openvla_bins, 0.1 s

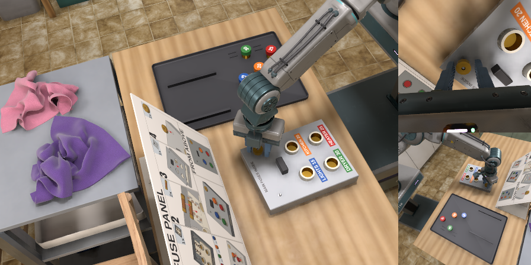R 149 42 1094, 11 55 83, 93 23 -28, 34. Camera 999, -11 -55 -83

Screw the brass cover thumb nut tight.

128 128 128 126 120 115 80
